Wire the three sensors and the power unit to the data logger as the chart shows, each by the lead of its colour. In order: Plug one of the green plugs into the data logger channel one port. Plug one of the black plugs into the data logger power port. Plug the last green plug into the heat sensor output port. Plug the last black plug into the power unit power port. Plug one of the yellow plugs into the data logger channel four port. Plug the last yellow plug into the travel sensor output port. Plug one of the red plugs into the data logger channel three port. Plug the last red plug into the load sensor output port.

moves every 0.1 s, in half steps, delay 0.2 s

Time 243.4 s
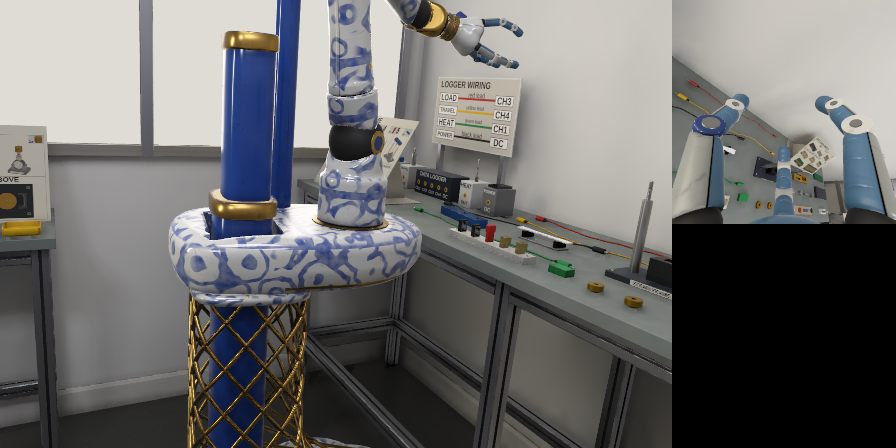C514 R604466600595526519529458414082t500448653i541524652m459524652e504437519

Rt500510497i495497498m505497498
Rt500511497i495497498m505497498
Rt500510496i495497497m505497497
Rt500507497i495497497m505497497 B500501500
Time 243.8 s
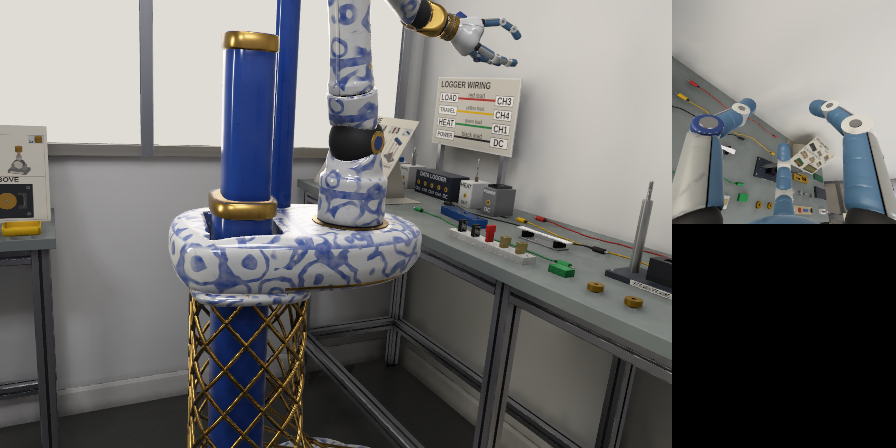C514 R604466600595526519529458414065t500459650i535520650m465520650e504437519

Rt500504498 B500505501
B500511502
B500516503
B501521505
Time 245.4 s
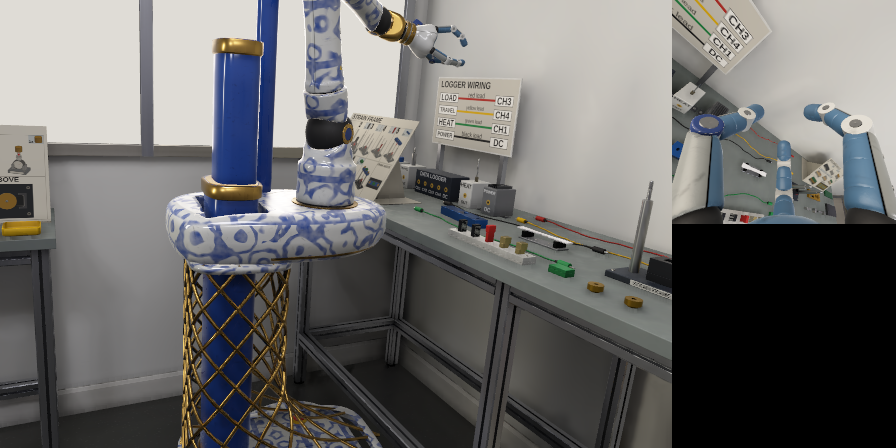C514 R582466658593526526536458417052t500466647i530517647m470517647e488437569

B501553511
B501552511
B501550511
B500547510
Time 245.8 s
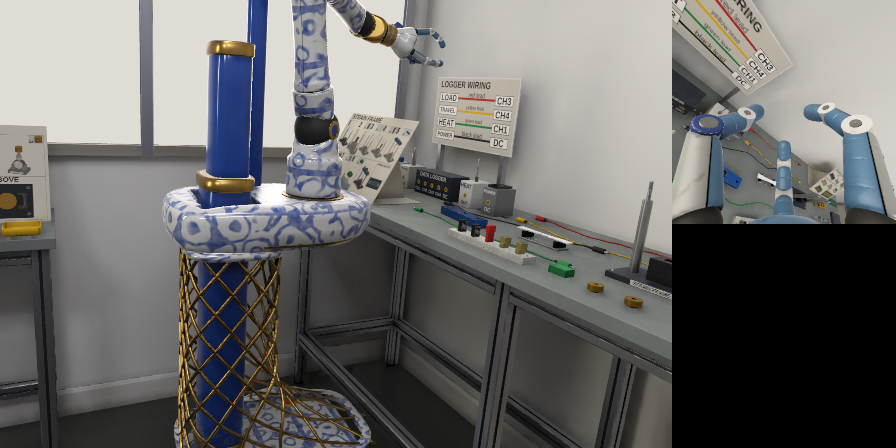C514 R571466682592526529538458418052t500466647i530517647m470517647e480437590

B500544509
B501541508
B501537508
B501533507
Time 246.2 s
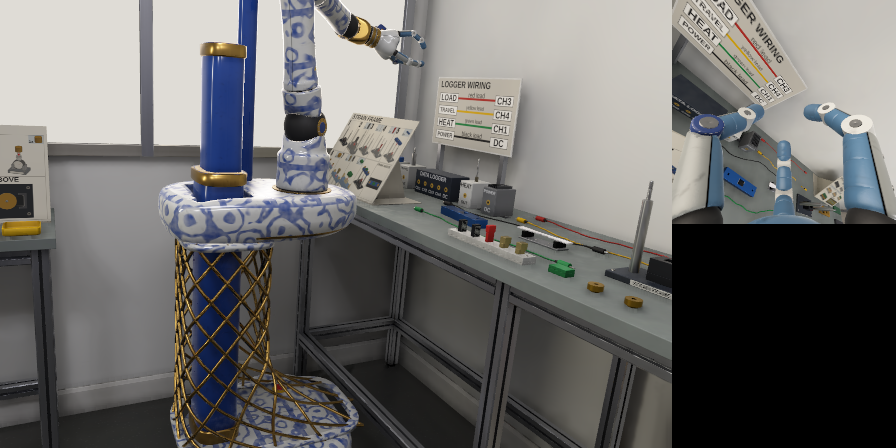C514 R561466702591526532541458419052t500466647i530517647m470517647e473437608

B501529506
B500524505
B500519504
B500514503
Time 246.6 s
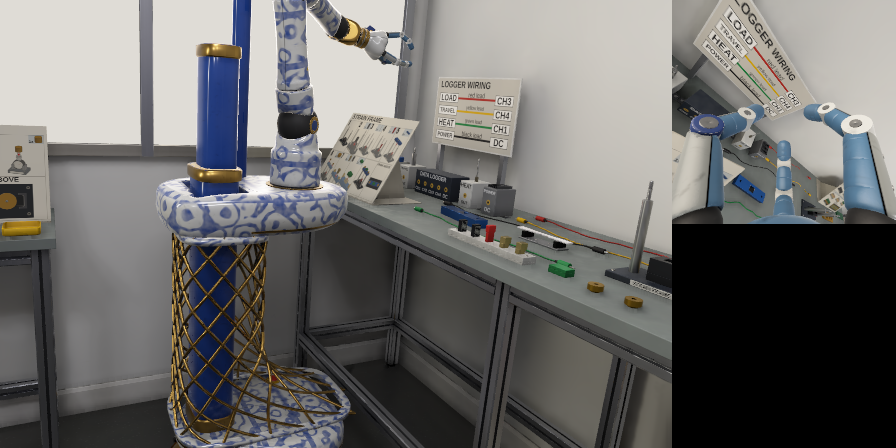C514 R555466715590526534542458420052t500466647i530517647m470517647e468437620

B501509502
hold
hold
hold
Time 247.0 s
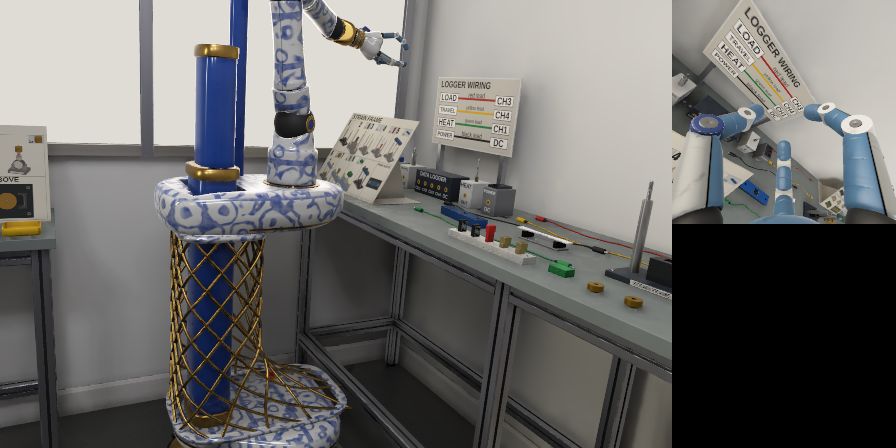C514 R553466720590526534543458420052t500466647i530517647m470517647e467437623

hold
hold
hold
hold
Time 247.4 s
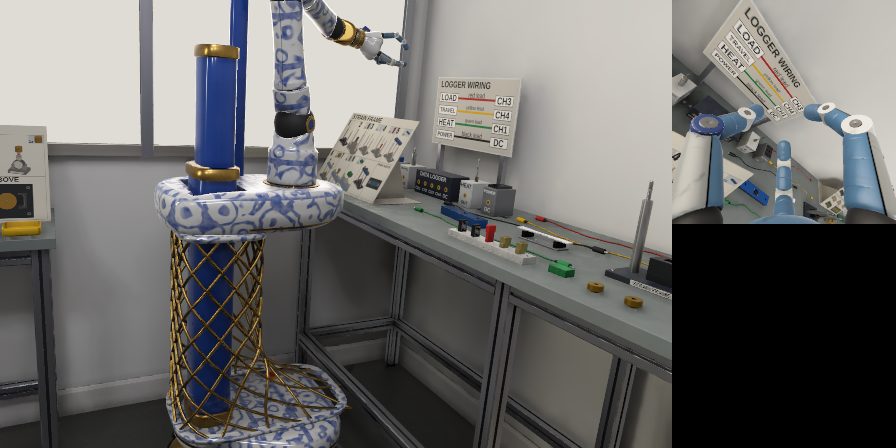C514 R553466719590526534543458420052t500466647i530517647m470517647e467437623

R501500504502504502500
R503502514510510508500
R504506530521518516500e513492546
R502514544531528523500e519492570
R504530554539538531500e535494587
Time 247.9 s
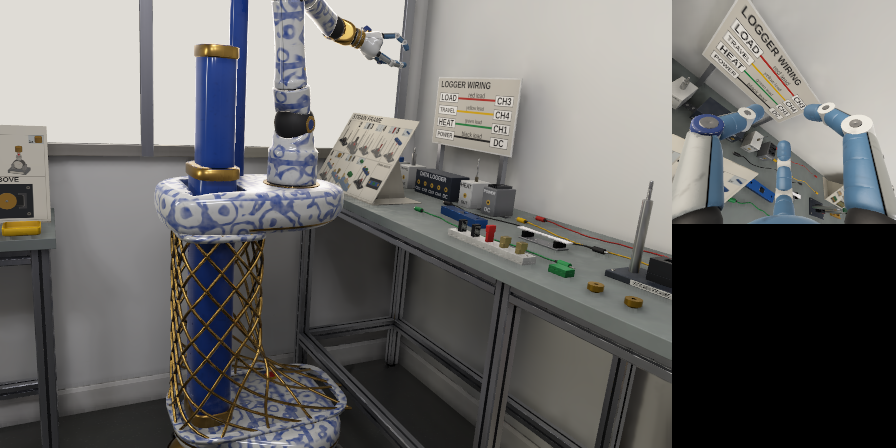C514 R553467722591529530539467414052t500466647i530517647m470517647e468436628

R501552561547548544500
R497570560551556553500
R490586555550562562500e587518595
R484592546550570570500e605530584
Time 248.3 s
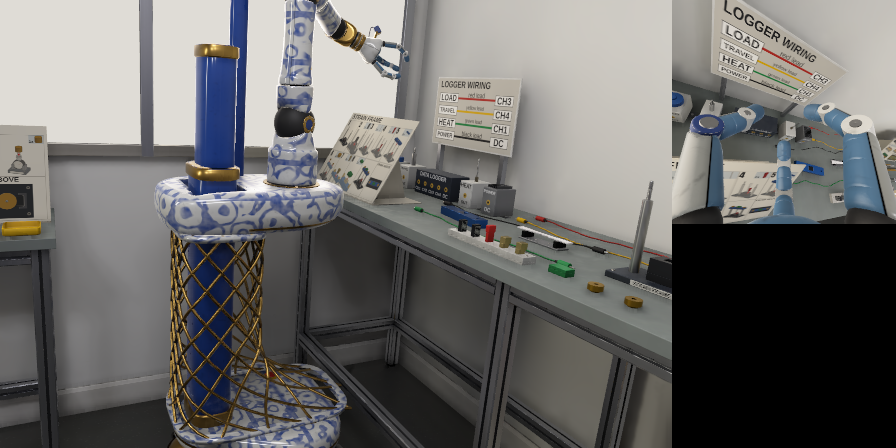C514 R553477734586549512511506401052t500466647i530517647m470517647e479436648

R484586532545576577500e616540565
R475570521540576580500e613546550
R476548511531572578500e610550530
R482526501524564573500e599550516
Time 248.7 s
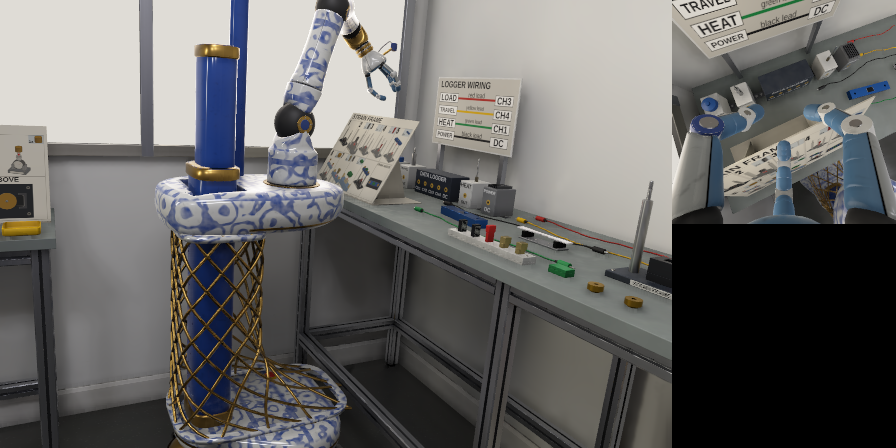C514 R547496741551586497450527418052t500466647i530517647m470517647e502444663

R489508494516552562500e582544505
R494498491509540549500e563536498
R499494492506524531500e540524498
R501496496503510516500e520514498
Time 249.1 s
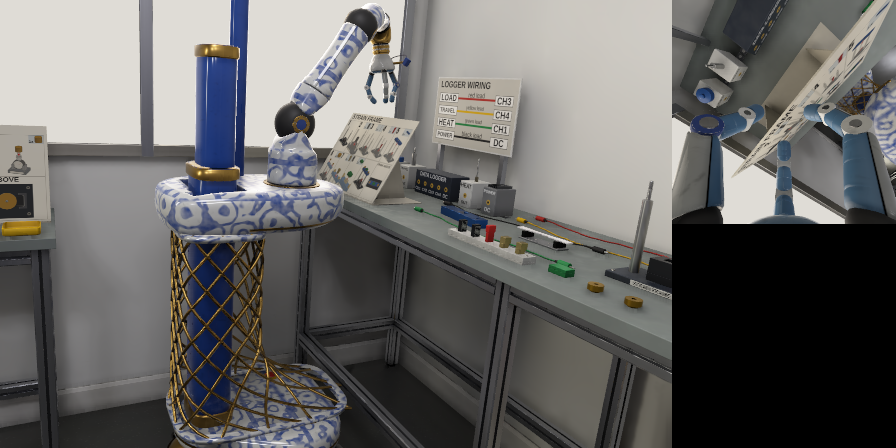C514 R543500741507600499414505448052t500466647i530517647m470517647e519453664

hold
hold
R500502500
R502518502
R504534501
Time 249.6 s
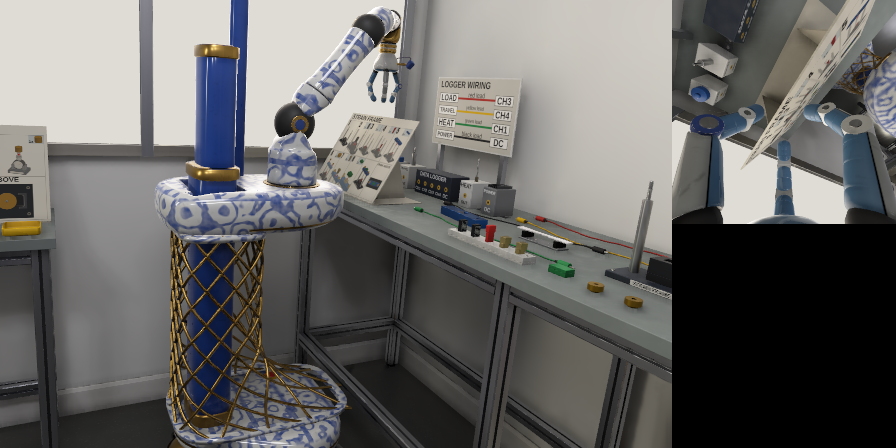C514 R543499740500600500412500452052t500466647i530517647m470517647e522455664

R506550501
R504556501
R498554498
R491546494
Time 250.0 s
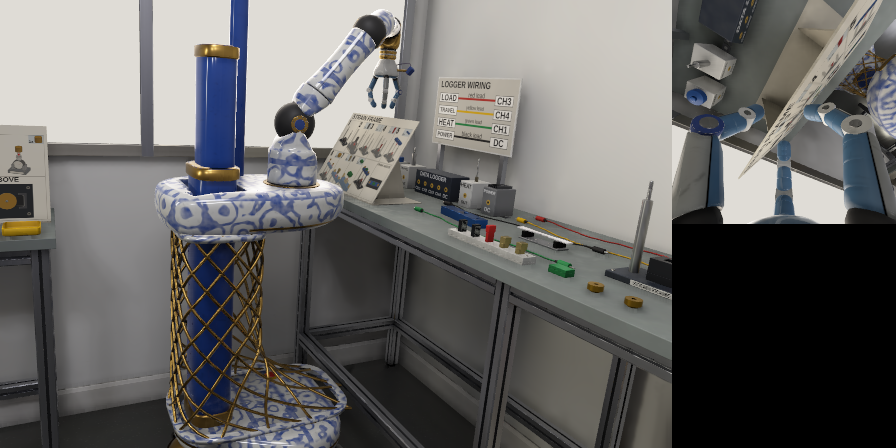C514 R544508741500600500412500452052t500466647i530517647m470517647e524456663

R486538492500502500500
R486532492
R491524494
R493518493
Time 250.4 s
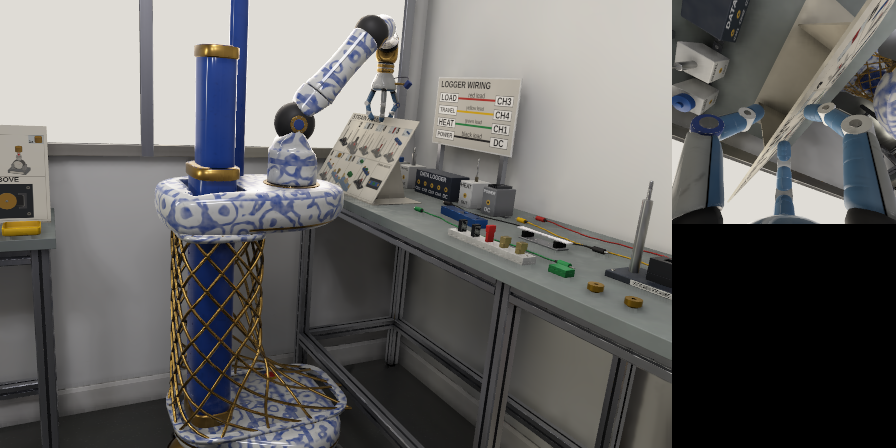C514 R542517740500600500412500453052t500466647i530517647m470517647e524455660

R495510497
hold
hold
Rt500510500i492495500m508495500
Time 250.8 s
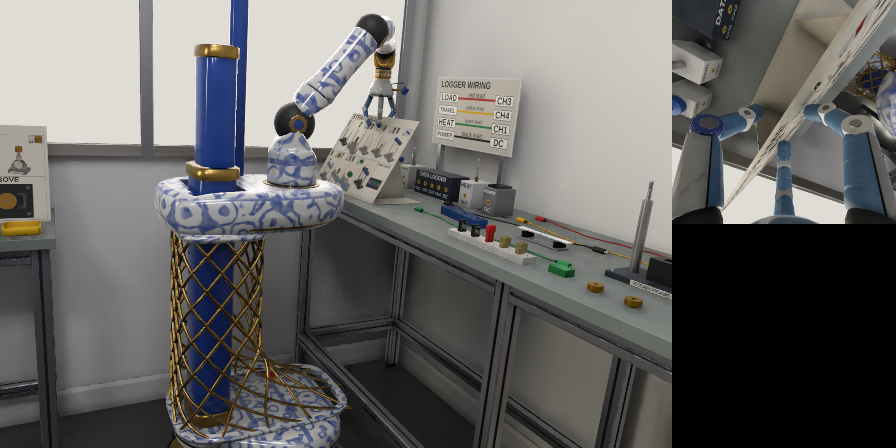C514 R541521739500600500412500453052t500466647i530517647m470517647e524455659

Rt500511502
Rt500516498
Rt500518496
Rt500520494i497499500m503499500
R500500500t500518494i497498499m503498499
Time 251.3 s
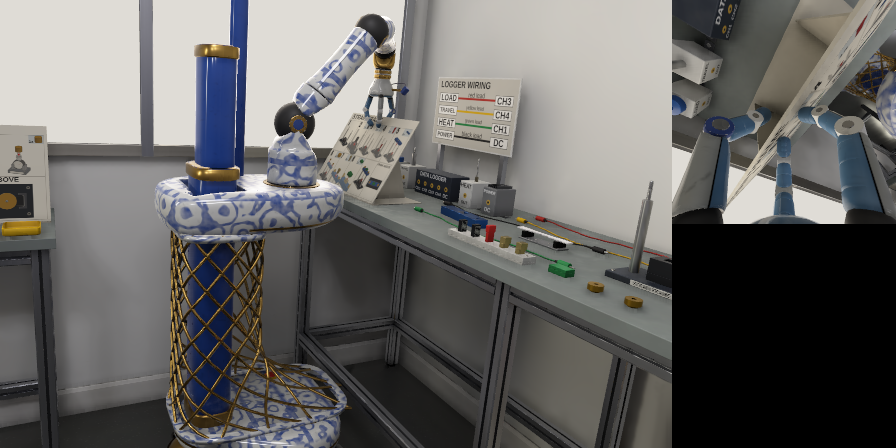C514 R541521739500600500412500453033t500479647i523513647m477513647e524455659

Rt500517493i496498499m504498499
Rt500517493i496496499m504496499
Rt500517492i497494498m503494498
Rt500518491i497491498m503490498
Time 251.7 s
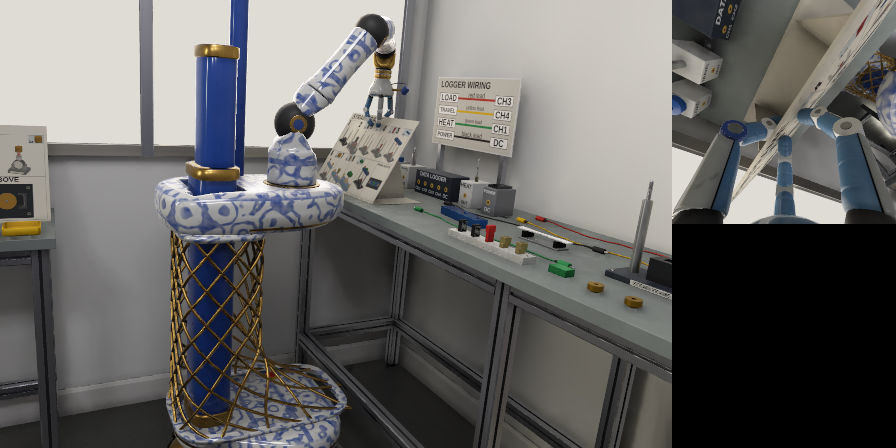C514 R541520739500600500412500453023t500494644i521515647m479515647e524455660

Rt500518489i498487497m502487497
hold
R498502498
R489496494
R480488490
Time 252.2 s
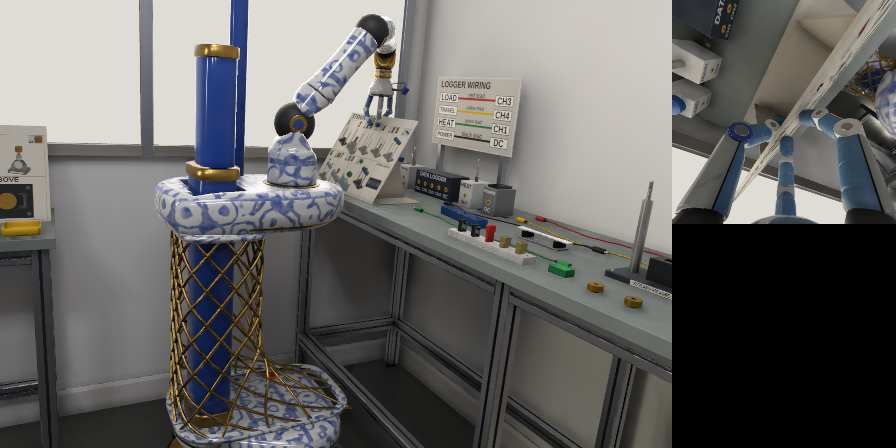C514 R541520739499600499412499453022t500496644i521516647m479516647e524455660

R468482482500498498500
R459476477
R448472471e479476465
R441468468e490484459
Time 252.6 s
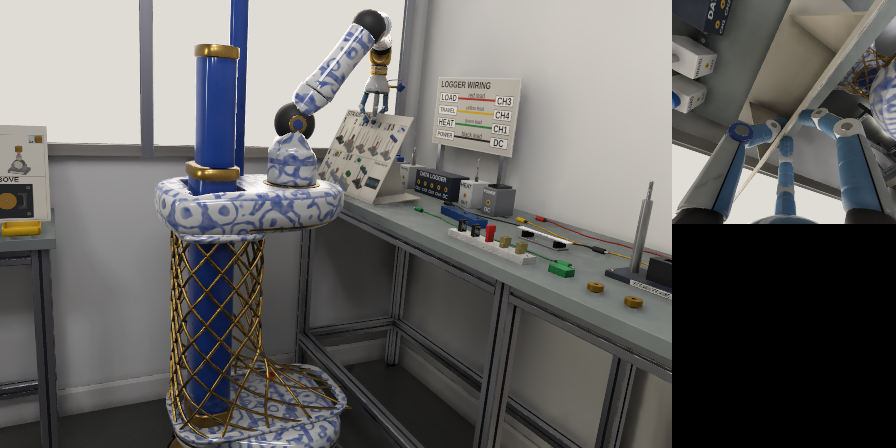C514 R534517735500600499412499452020t500498644i521516647m479516647e520451656

R436464465e496488456
R434460464e498492458
R436452465500498500500e503498465
R441448470500494500500e499498474
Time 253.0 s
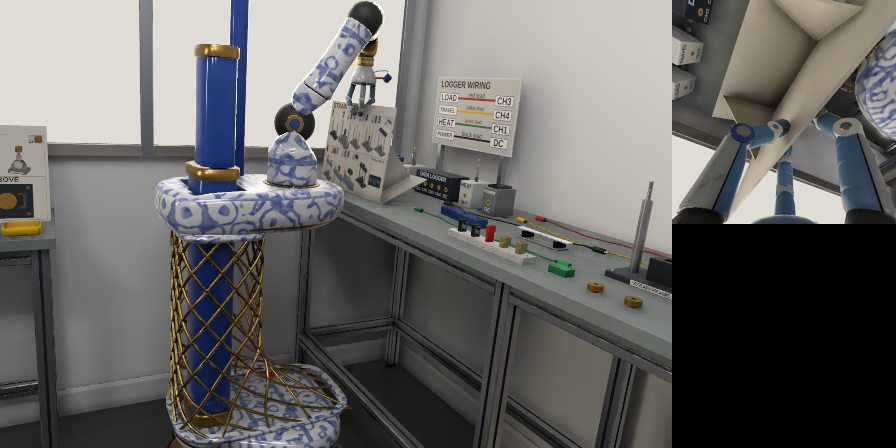C514 R521510728501600500412500452018t500501642i521514647m479514647e518448647

R443456476500486502500e493494483
R441466481498478502500e492494489
R443476476498470500500
R448486471498464500500
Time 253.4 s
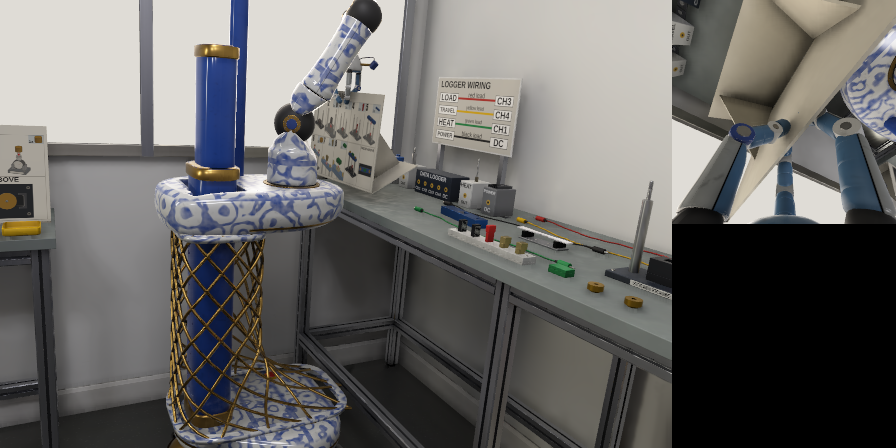C514 R508501723500600500417500444018t500500643i521514647m479514647e517447643

R450488463500462502500
R453490456500462502500
R453490454500462500500
R451490458498462500500
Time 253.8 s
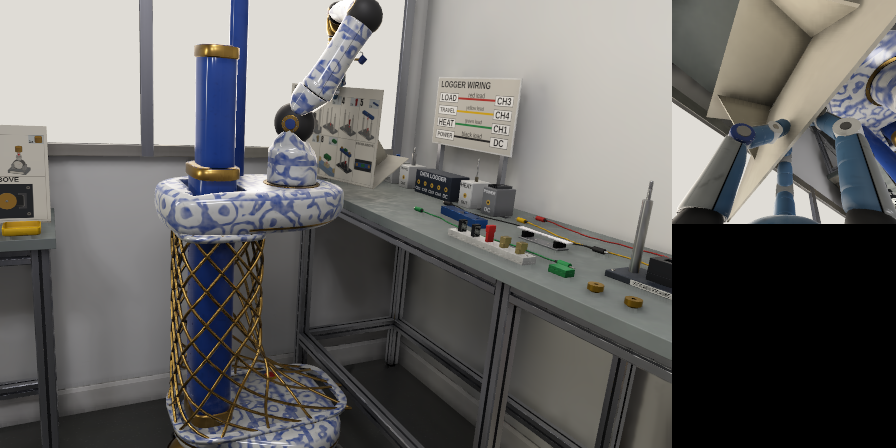C514 R496499715501600500438501422018t500500642i521514647m479514647e519448638

R448490463498462500500
R445492468498462500500
R439496471498462502500
R432502474498462502500
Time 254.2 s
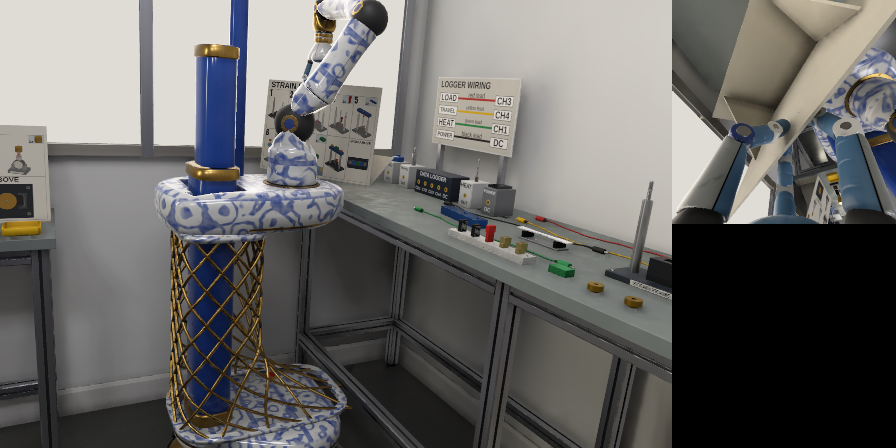C514 R487498708501600500458500409018t500500643i521514647m479514647e522449636

R425512478500462502500
R417520481500464500500
R411522482500464500500e498502553
R408524485498462502500e502510575
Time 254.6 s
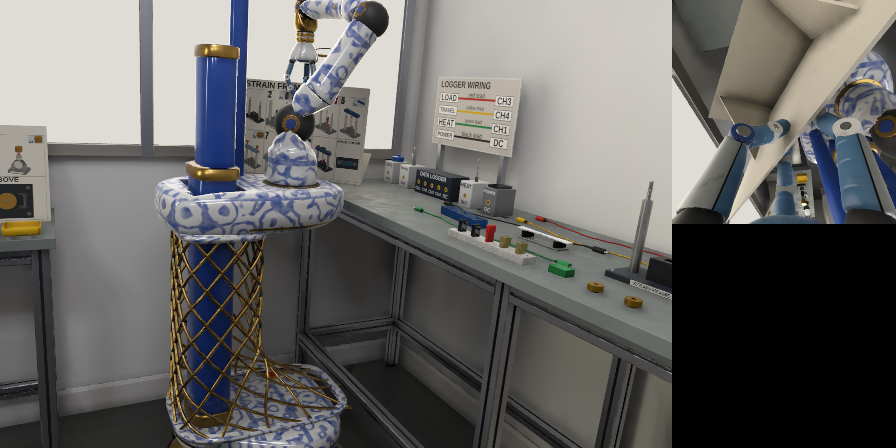C514 R471500703501600500485500401018t500500643i521514647m479514647e521449641

R405526492498462502500e489506580
R404526496500464502500e473502581
R398526501500464502500e458498581
R405524506500466502500
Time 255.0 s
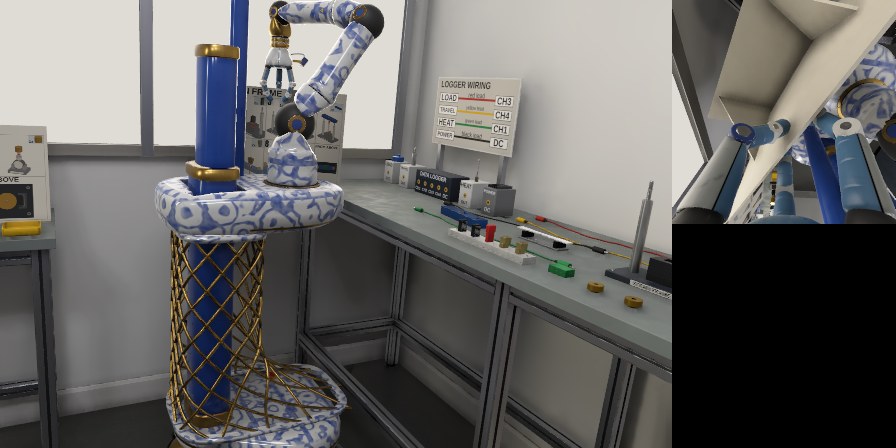C514 R451506701501600499512499401018t500500643i521514647m479514647e518450657

R438514506500478502500
R476504503
hold
hold
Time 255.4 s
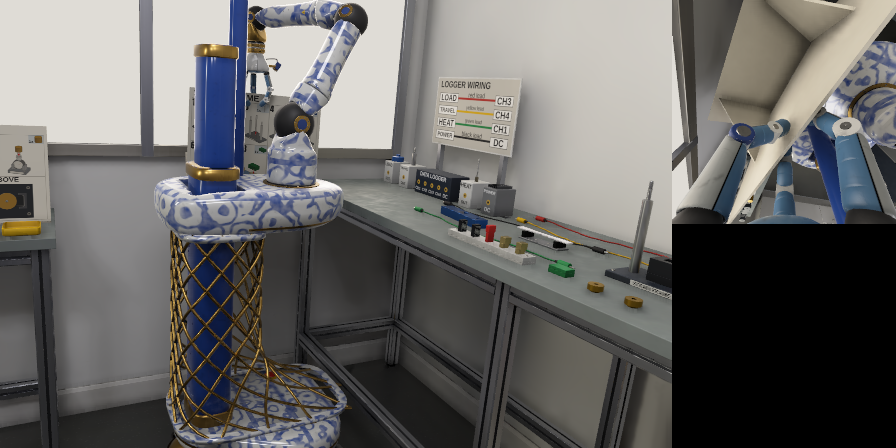C514 R438510702501600499528499404018t500500643i521514647m479514647e510448666

hold
hold
R462512505500486502500
R426530508500474502500e446498549
